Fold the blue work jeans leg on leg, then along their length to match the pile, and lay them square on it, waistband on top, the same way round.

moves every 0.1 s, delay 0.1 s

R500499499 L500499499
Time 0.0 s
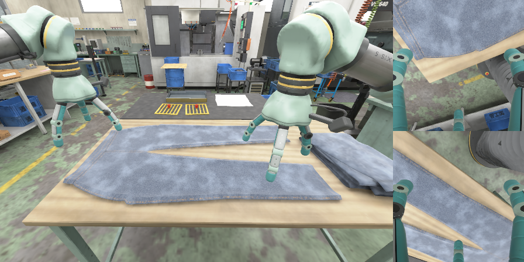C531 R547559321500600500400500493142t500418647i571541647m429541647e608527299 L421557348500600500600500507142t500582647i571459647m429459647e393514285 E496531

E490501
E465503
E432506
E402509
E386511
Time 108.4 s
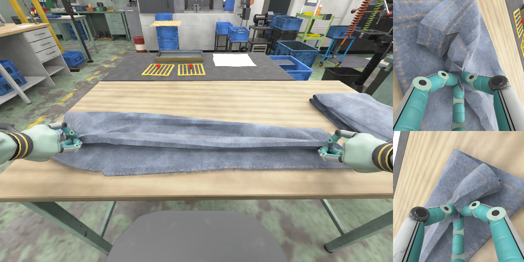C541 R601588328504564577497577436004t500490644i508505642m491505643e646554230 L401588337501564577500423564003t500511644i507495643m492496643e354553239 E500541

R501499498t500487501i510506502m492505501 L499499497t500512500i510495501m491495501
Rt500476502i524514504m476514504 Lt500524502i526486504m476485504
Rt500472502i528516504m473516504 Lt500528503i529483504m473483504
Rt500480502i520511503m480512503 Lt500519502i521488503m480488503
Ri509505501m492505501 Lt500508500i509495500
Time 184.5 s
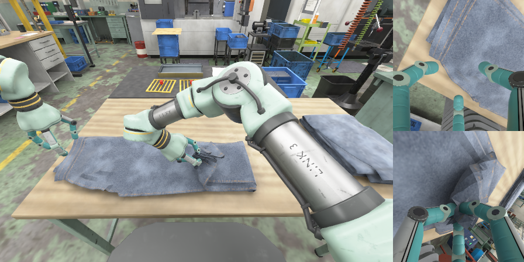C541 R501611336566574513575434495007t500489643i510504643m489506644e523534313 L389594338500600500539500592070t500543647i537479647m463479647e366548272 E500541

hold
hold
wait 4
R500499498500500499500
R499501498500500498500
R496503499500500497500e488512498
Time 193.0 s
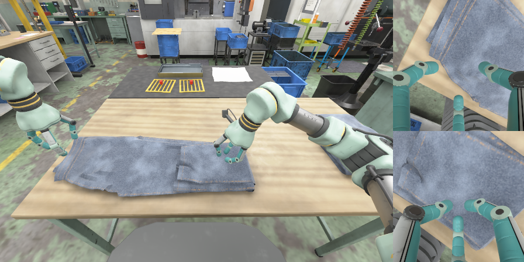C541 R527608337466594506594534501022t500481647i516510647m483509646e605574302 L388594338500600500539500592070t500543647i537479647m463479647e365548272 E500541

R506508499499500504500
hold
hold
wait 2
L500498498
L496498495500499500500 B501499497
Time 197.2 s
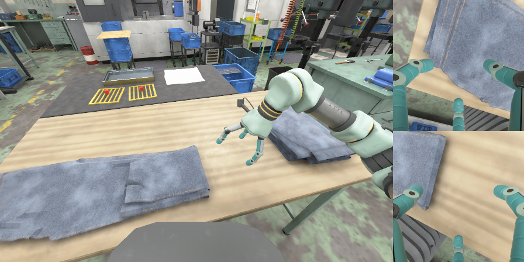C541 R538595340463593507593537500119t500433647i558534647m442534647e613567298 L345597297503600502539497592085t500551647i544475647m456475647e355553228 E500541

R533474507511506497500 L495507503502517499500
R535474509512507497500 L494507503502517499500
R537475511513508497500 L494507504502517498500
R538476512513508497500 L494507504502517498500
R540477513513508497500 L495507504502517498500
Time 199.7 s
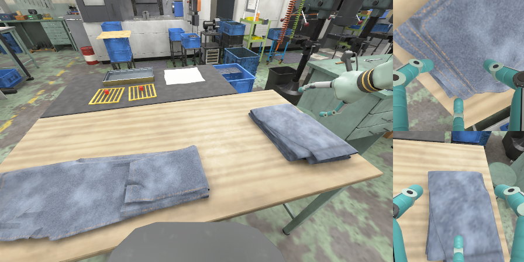C541 R613568374495567574595527483119t500433647i559534646m441534647e636560270 L335611305515599503596484523085t500551647i544475647m456475647e355553238 E500541

hold
hold
hold
hold
L502498500
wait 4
L501500499
L501503500
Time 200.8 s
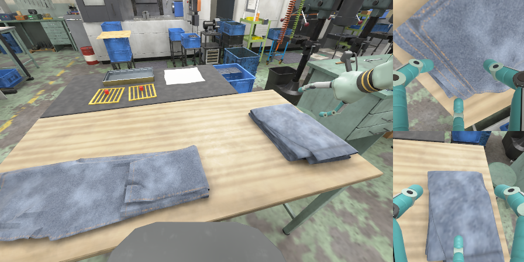C541 R613569374495567574595527483119t500433647i559534646m441534647e636560270 L336611305515599503596485523085t500551647i544475647m456475647e355553238 E500541

L501507500500499500500
L500511501
L500513501500498500500
L500514502500498500500
L500515502
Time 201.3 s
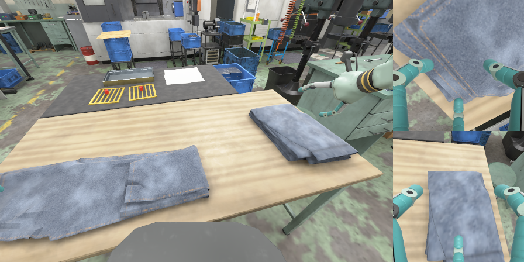C541 R613569374495567574595527483119t500433647i559534646m441534647e636560270 L335615305515599503596485524085t500551647i544475647m456475647e355554239 E500541

L500515502501498500500
L500515501501498500500
L500514501
L500511501500498500500
L501507501
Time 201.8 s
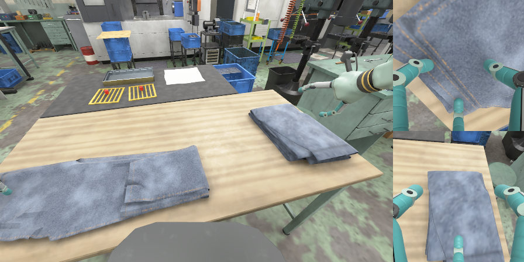C541 R613569374495567574595527483119t500433647i559534646m441534647e636560270 L335622307515599504595484527085t500551647i544475647m456475647e355555240 E500541

L501504500
hold
L501502499500500500500i501498501
hold
R499498499 L500502499
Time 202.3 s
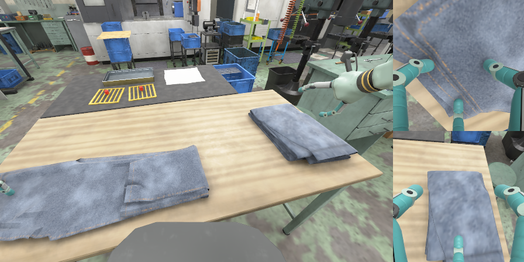C541 R612569374495567574595527483119t500433647i559534646m441534647e636560270 L335622307514599504595485528085t500551647i543475646m455474646e354555241 E500541

hold
Lt500498500i497501500m503502500
Lt500492499i490505499m510506499
L499503499t500499500i498501500m502501500
Lt500491499i487507499m513507499
L499502499t500481496i476513494m524513495
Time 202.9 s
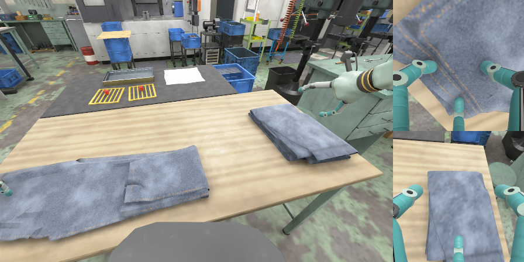C541 R612569374495567574595527483119t500433647i559534646m441534647e636560270 L335623307514599504595485528076t500546647i539479646m459478646e355555241 E500541

Lt500476494i470516490m530516491
L499502499t500481495i476513492m524513492
Lt500491499i490505498m510505498
L499499498t500498501i500500502m500500502
L499498498t500508503i510494505m491494505
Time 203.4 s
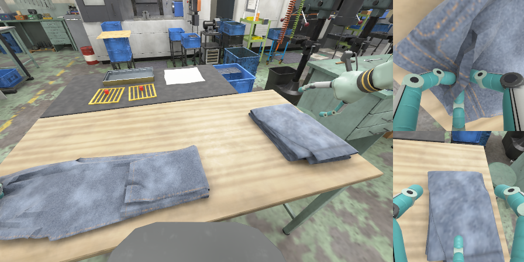C541 R612568374495567574595527483119t500433647i559534646m441534647e636560270 L334624307515599504595485528019t500522642i513493640m486492640e355555241 E500541

Lt500514504i517489506m484490506
L499499499t500515503i518489505m483490505
L499500499t500507502i514491504m487492504
L498501499i511493503m489494503
Lt500499500i501499501m499499501
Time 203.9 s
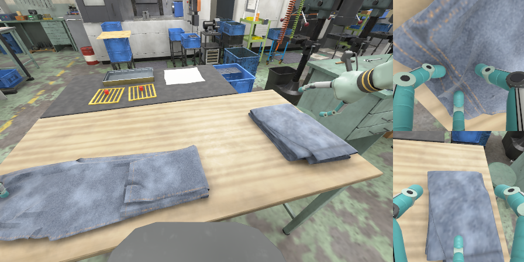C541 R612569374495567574595527483119t500433647i559534646m441534647e636560270 L334623307515599504595485528051t500537646i528484645m472484645e354555241 E500541

L497502498t500493499i492504499m507504499
Lt500499500i501499501m500499501
L498502498t500491498i491504498m510504498
Lt500498501i500498502m500498502
L498502498t500495499i494502499m506502499
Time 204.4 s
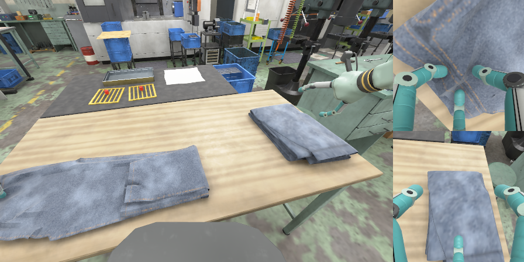C541 R612569374495567574595527483119t500433647i559534646m441534647e636560270 L333623307515599504595485528038t500529645i524488645m477488645e355555241 E500541

Lt500488496i483507494m516507494
Lt500501501i502497502m497496502
Li506494503m493494503
Li512491505m487491505
Li511491504m489492504
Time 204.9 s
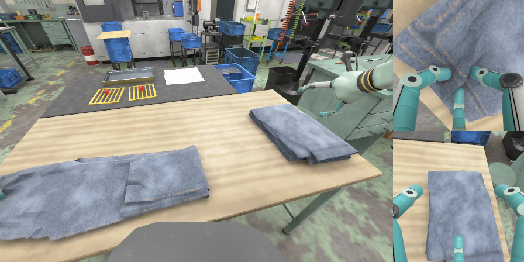C541 R612569374495567574595527483119t500433647i559534646m441534647e636560270 L333623306515599504595485528036t500529647i521489645m479488645e355555241 E500541

Li510492504m489492504
Li509493503
Li509493503m490493503
Lm490493503 E502500
Li509493503 E518501
Lm490493503 E547502
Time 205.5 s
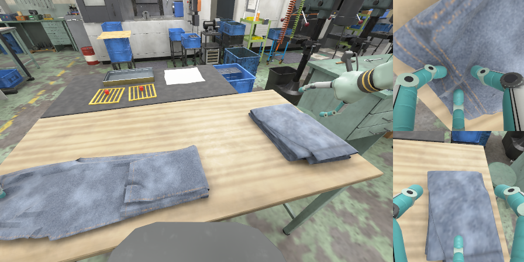C541 R613569373495567574595527482119t500433647i559534646m441534647e636560269 L333623308515599505595485527042t500530647i525485646m475486646e354555242 E500541

Lm490493502 E582504
E609505
Lm490494502 E622505
Li508494502 E616504
E593503
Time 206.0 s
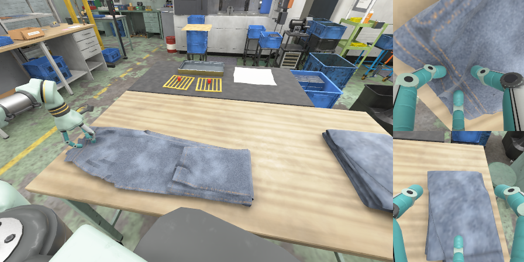C542 R673568294534567566572527436119t500433647i559534646m441534647e639559193 L399622382515599496595485474044t500530647i526485647m473484646e384554315 E531543

E558502
hold
Li508495502m492495503
hold
hold
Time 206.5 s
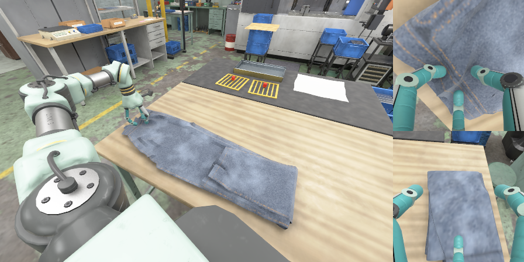C543 R683568258547567558558527423119t500433647i559534646m441534647e629559166 L432622399514599493588485456045t500530647i526485647m473485647e404554337 E543543

Lm493495502
hold
Lt500499500i503498501m497498501
Lt500495499i495503499m505503499
L497505500t500496500i497502500m503502500
Lt500494498i493503498m507503498
L498504500t500488496i484508494m516508494
L498505500t500499500i498499500m502499500
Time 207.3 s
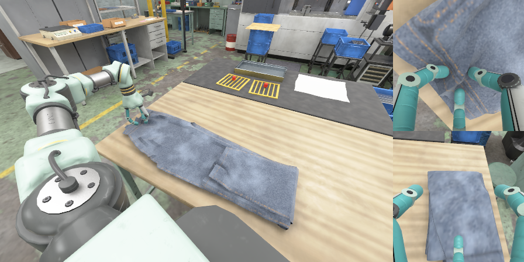C543 R683568258547567558558527423119t500433647i559534646m441534647e629559166 L432622399514599493588485456033t500524646i523489645m478489645e404554336 E543543

Lt500492497i489504496m511504496
Lt500484493i481509490m519509490
L498502500t500478489i475512485m525512485
Lt500483491m521510487
L498501500t500485492i481509488m518508489
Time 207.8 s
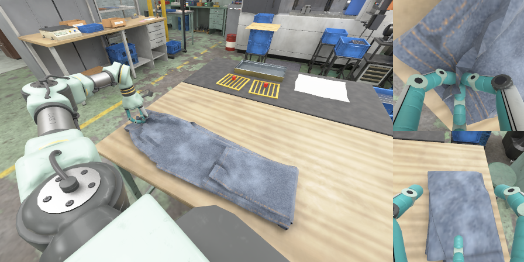C543 R683568258547567558558527423119t500433647i559534646m441534647e629559166 L432624400514599493588484456004t500511641i510496640m491498639e404554337 E543543

L498501500i480509488
L497501500m518508489
Lt500485492i479510487m519508488
L497501500t500484491
Li479510486
Lt500483490i478510485m520508487
hold
hold
Lm520508486
Lt500482490
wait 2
L498500500t500482489i477511484m521508486
L499497499
L501493498
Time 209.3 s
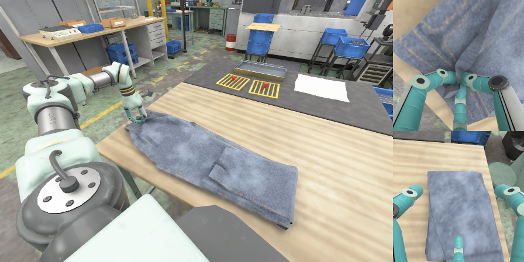C543 R683568258547567558558527423119t500433647i559534646m441534647e629559166 L431623400514599493588484456003t500510643i510497642m492499641e404554337 E543543

L504488496m521509485
L506484495
L507481494
L507480494
L508480494
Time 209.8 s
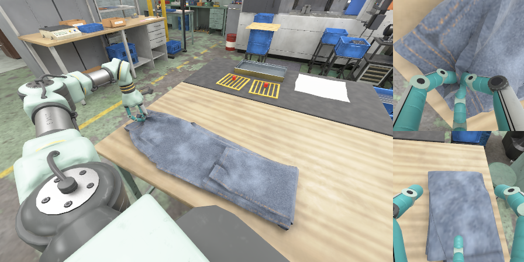C543 R683568258547567558558527423119t500433647i559534646m441534647e630559165 L433618398514599493588485456002t500509643i510496642m492499641e403553335 E543543

L508481494
L508482494
L506485495
L504488496i476512483
hold
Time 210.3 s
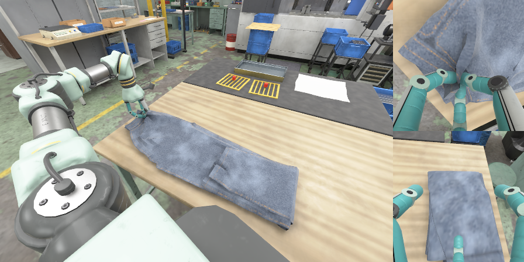C543 R683568258547567558558527423119t500433647i559534646m441534647e630559166 L436612396514599493588485456002t500509643i510496642m492499641e402553335 E543543

Lm521509485
Lt500482489
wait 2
L502495498
L504492497
L508487495
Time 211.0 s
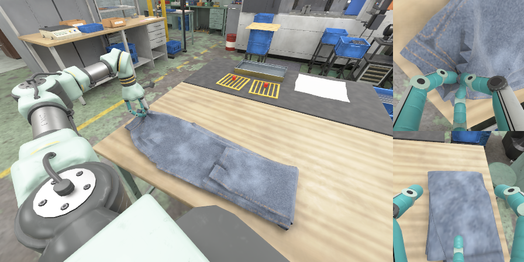C543 R683568258547567558558527423119t500433647i559534646m441534647e630559166 L437610396514599493588484456002t500509643i510496643m492499641e402552334 E543543

L510483493
L511481492
L511480492
L509483493
L508486494
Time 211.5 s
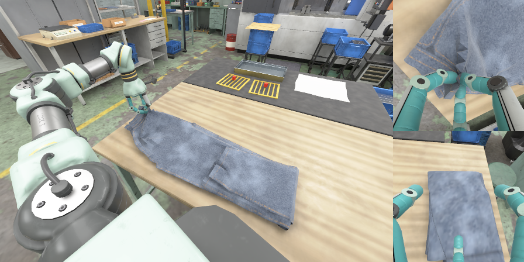C543 R683568258547567558558527423119t500433647i559534646m441534647e630559166 L441603393514599493588485456002t500509643i510496643m492499641e402552334 E543543

hold
hold
hold
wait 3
L498500500
L496502502
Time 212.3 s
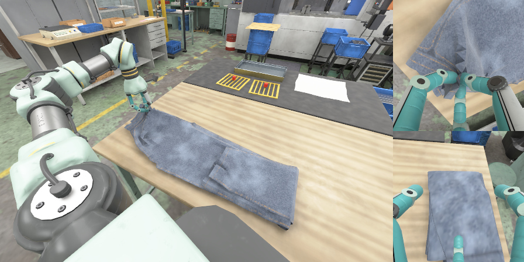C543 R683568258547567558558527423119t500433647i559534646m441534647e630559166 L442601393514599493588485456002t500509643i510496643m492499641e402552335 E543543

L492507505
L488512509
L485516511
L484519512
L483520513
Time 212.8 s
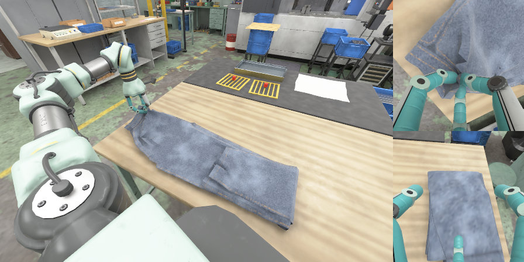C543 R683568258547567558558527423119t500433647i559534646m441534647e630559166 L438607397514599493588484456002t500509643i510496643m492499641e403552335 E543543

L484521513
L485522513
L486522512
L486522511
L487520510m522509485
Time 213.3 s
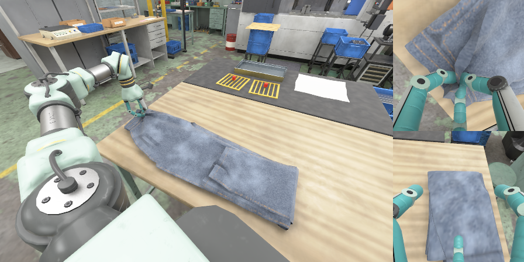C543 R683568258547567558558527423119t500433647i559534646m441534647e629559166 L432617402514599492588484456002t500509644i510496643m492499641e407554338 E543543

L490516508
L492511506i476512483m521509485
Lt500497496i489504493m508501495
Lt500526504i517488504m480485505
L499498500t500544503i536477504m462474505
